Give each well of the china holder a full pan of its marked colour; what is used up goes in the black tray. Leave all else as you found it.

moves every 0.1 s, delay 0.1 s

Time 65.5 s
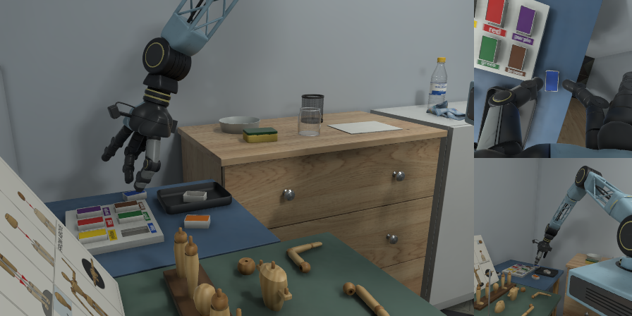C516 R438577466471594483442497581035t500470676i530625657m500528678r470625657e539430459

R500513500
R500511500
R499507499
R500504500
hold
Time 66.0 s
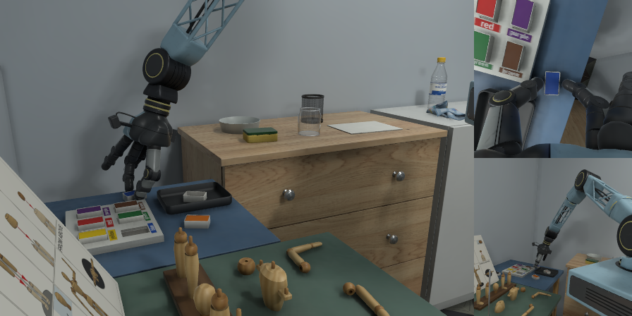C516 R438582466471594482441498581035t500470676i530625657m500528678r470625657e537434461

hold
hold
Rt500504500m500496500
Rt500505500m500495500
Rt500505500m500495500
Rt500505500m500495500
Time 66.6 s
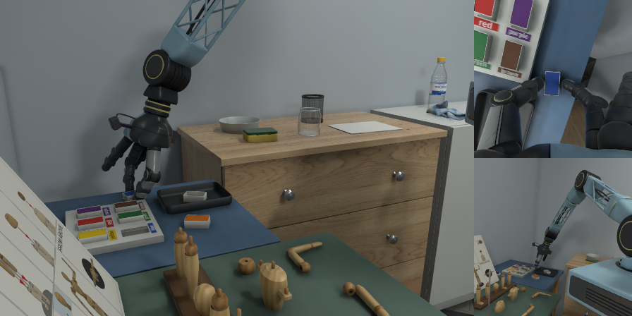C516 R438583466471594482441497581029t500473676i530625657m500525678r470625657e537434462

Rt500501499m500498499
Rt500504499i500497503m500493498r500496504
R500497500i500493506r500493506
R500491500i500493506m500493498r500493506
R501484496500501500500i500494505r500493506
R503479489500502500500i500494504r500493505
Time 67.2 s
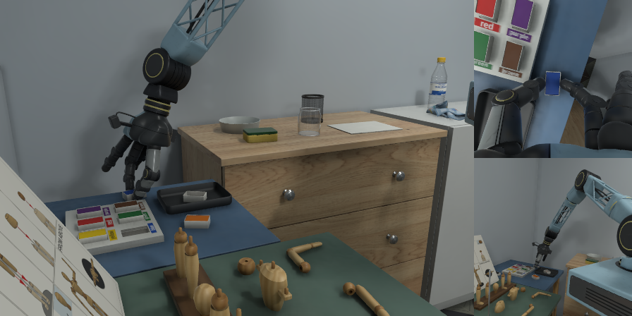C516 R438581467471594482441498581026t500474676i530619662m500523678r470619662e538433461

R505478478501503500500r500495504
R508482467502504499500i500496503
R510488457502505498500i500494504r500498502
R511493452502506497500i500494504r500500499
R511497451502507497500i500497502r500501499
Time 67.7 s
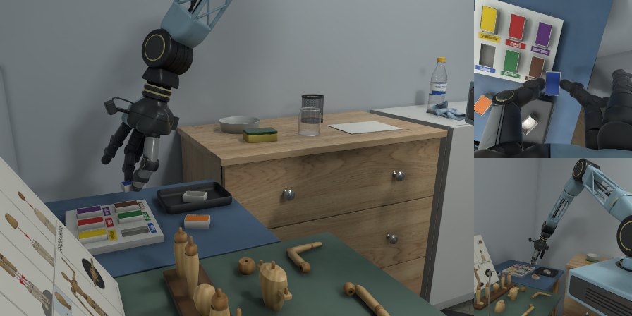C516 R441572453471594485446497584026t500474676i530612667m500523678r470613667e539421449

R511500450502507497500i500497501r500500499
R511501451502506498500i500498501r500495503
R511503453502505498500
R510504459502505498500i500499501r500494503
R508506466501504498500
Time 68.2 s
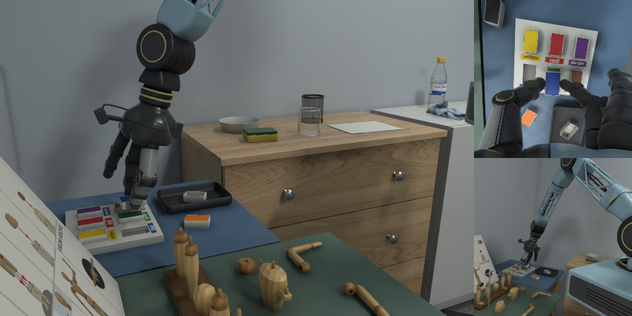C516 R447572428473596491457496590026t500474676i530606670m500523678r470609669e537414425

R505506476501503498500
R504507486
R502507493
R501504497500501500500
hold
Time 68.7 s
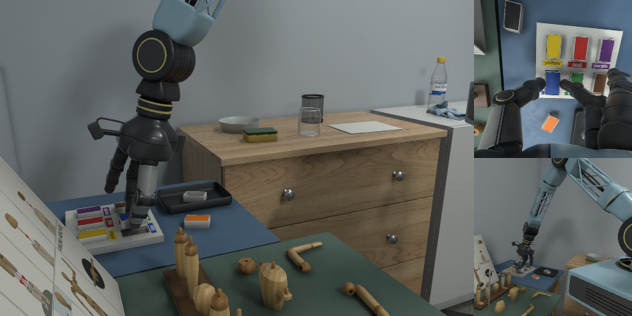C516 R450575417475597494461495592026t500474676i530605671m500523678r470605671e535414414

R500499500500500500500
hold
hold
hold
hold
hold
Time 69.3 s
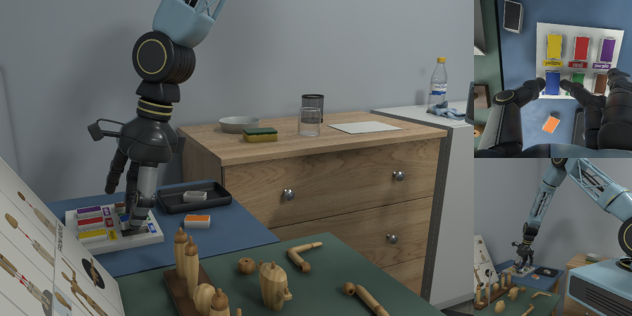C516 R450575417475597494461495592026t500474676i530605671m500523678r470605671e535415413

hold
R501502500
R501504500501500499500
R501505500
R500505499
R500505500
R500504500
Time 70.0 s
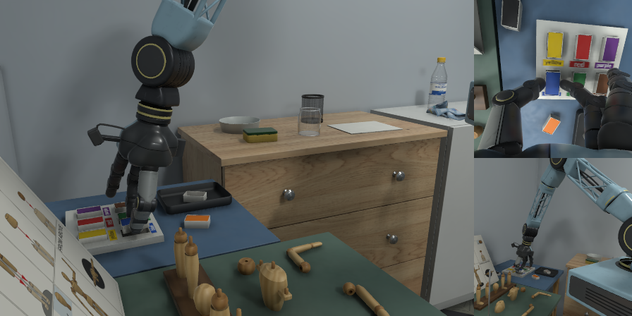C516 R450578417476597495461495592026t500474676i530605671m500523678r470605671e534416412

R500503500
R500502500
R499501500
R499500499
hold
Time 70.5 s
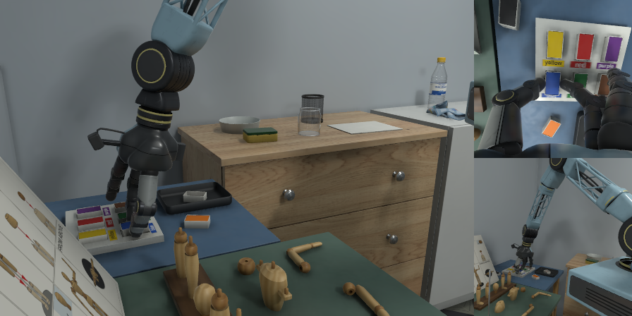C516 R450579417476597495461495592026t500474676i530605671m500523678r470605671e533417412

R500500500
hold
hold
Rt500502499m500497499
Rt500501500m500499500
Rt500499500m500501500
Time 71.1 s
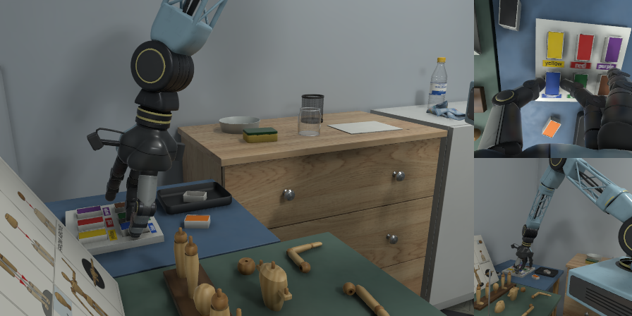C516 R450579417476597495461495592026t500474676i530605671m500523678r470605671e533417412

Rt500499500
Rt500498500m500501500
Rt500498500m500501500
Rt500495500m500503500
hold
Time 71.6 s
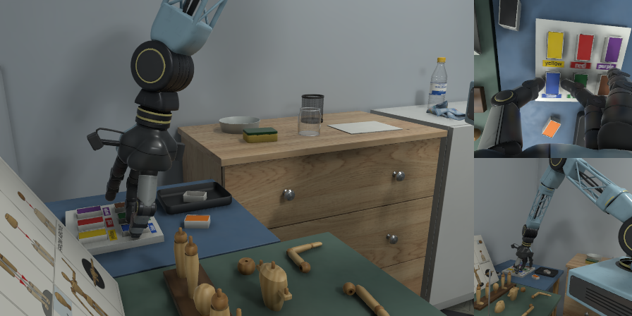C516 R450579417476597495461495592030t500472676i530605671m500525679r470605671e533417412

Rt500496500
Rt500497500
hold
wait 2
R500491500500500501500t500496500i500508495m500504500r500508495
R501482500501500502500t500492500i500513491m500507500r500514491
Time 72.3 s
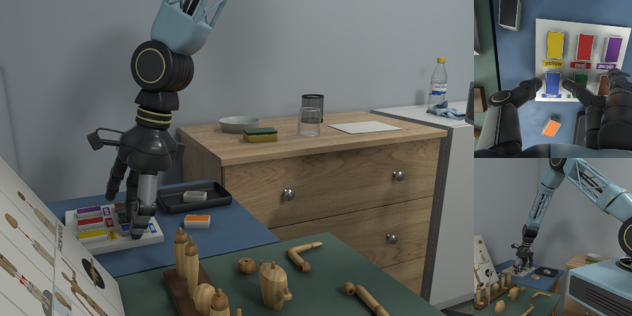C516 R450578417476597495461495592039t500466676i530607670m500529679r470606670e534416412

R502473500502500506500t500491500i500514490m500510500r500515490
R503470499504500511500t500491500i500511491m500511500r500511492
R506470499507500516500i500507494r500507495
R510472498509500519500i500504496r500504497
R513475498510501521500i500503498r500502498
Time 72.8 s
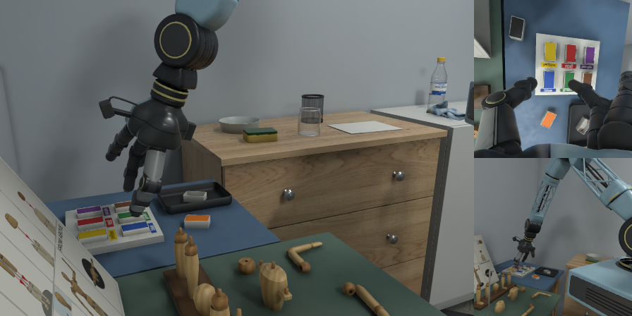C516 R452563416455589504464478591062t500456676i530623658m500541679r470624658e545403409

R516477498510500521500
R517479497510500520500r500501499
R517481497509499519500r500503497
R516482498508499517500
R514484499507500514500r500504496
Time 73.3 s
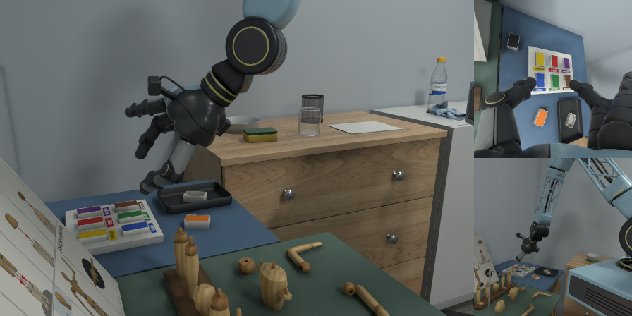C516 R459553416429569516474455585063t500456676i530625657m500542679r470622660e552398404

R511487498505500511500
R508490498503500507500
R505495501
hold
R500501500500500501500
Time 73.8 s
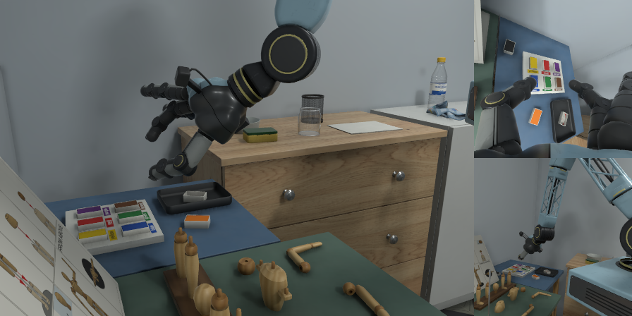C516 R463547416421558520481446582063t500456676i530625657m500542679r470622660e554396401

hold
R500500500
hold
hold
hold
